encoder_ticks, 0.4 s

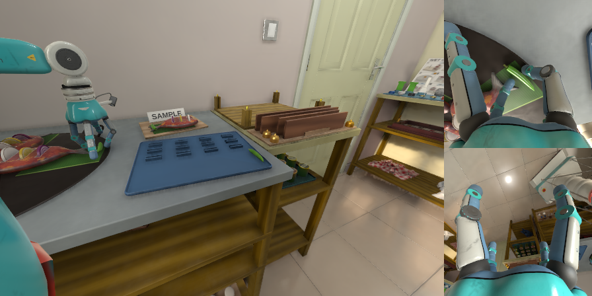R joints 66 98 -28 123 122 -110 -38, 301 -379 313, 0 0 -100, 0 100 0, 126, tips 0 -73 123, 72 0 123, 0 72 123, -72 0 123. L joints -30 73 25 109 -104 87 -18, 242 597 16, 0 0 -100, 94 -35 0, 21, tips 0 17 123, 94 0 111, 0 -17 123, -96 0 109. Torso joints 418. Base. Head 40 27. Camera 147 59 220, 68 57 -45, 64 -77 0
2805,3163,1735,3445,3431,794,1612,126,0,-73,123,72,0,123,0,72,123,-72,0,123,1701,2878,2328,3288,865,3042,1848,21,0,17,123,94,0,111,0,-17,123,-96,0,109,418,0,0,2048,2503,2355

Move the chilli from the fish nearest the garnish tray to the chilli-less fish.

2805,3162,1734,3445,3431,794,1613,126,0,-73,123,72,0,123,0,72,123,-72,0,123,1703,2878,2326,3287,865,3041,1848,13,0,14,123,96,0,109,0,-13,123,-95,0,109,418,0,0,2048,2503,2355
